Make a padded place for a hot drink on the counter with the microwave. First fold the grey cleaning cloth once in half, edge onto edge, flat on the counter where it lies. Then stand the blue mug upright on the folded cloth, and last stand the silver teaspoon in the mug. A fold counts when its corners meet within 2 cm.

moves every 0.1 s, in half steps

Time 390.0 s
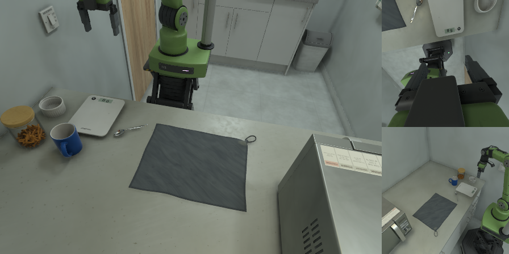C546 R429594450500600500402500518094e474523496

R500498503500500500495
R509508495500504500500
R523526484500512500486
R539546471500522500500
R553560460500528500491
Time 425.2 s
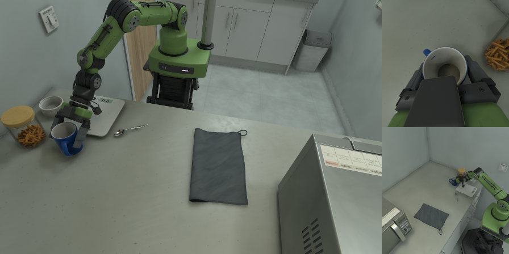C546 R402659375471562427407500537084e452576447

hold
R500496503
R501486504
R501474504
R503460506
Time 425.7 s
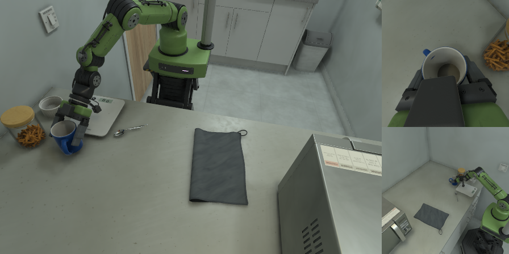C546 R402657375471562427407500537083e452574448

R503454509
R503460509
R503470506
R500482503
hold
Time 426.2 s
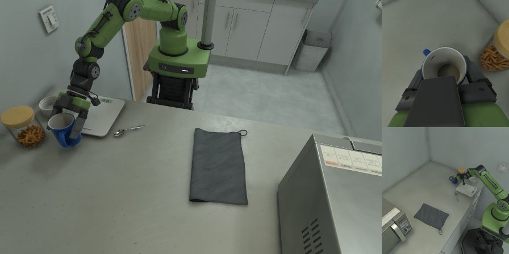C546 R403650376471562427407500537083e454568450

hold
hold
R523496501499496501500
R548494498499492501500
R572494495500488500500
R589494492500486500500
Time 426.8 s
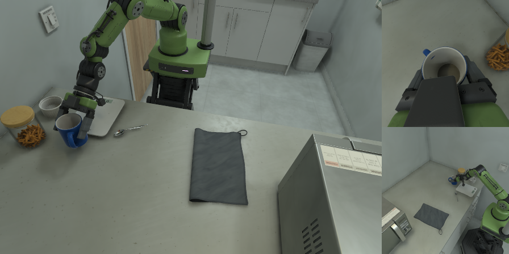C546 R412649375475561425405500532083e457566449

R601494490500484500500
R608496491500482500500
R609494490500482500500
R609494490500482500500
R609494490500482500500
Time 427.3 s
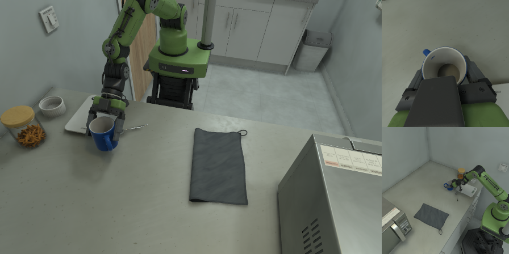C546 R440649372487561422401500517083e470560448

R611494492499482499500
R611494492499480499500e552492494
R608494491500480500500
R609494493500482500500
R609494493500482500500
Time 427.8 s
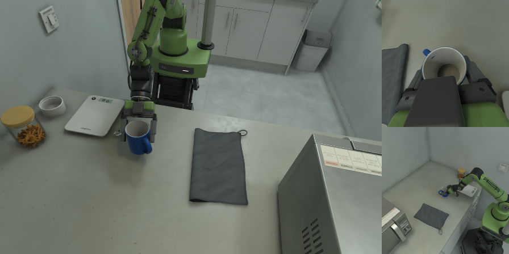C546 R471648369501561421400500499083e484557447

R611494492500482500500
R608492491500482500500
R608492491499482499500
R608494491499482499500
R608494494500482500500
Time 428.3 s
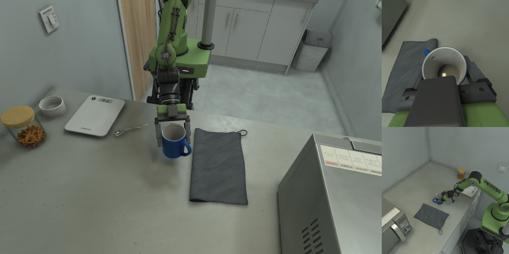C546 R501648366514561422402500482083e497557447

R608492494500482500500
R609492493500482500500
R603494493499482499500
R591498497499480499500
R574502499500482500500
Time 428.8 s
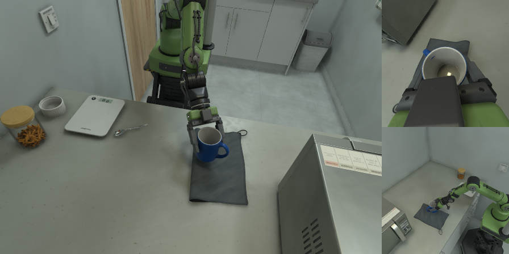C546 R530648364528561426406500465083e507560447

R557516499500488500500
R542532498
R524536499499500499500
R510532502
R498524504
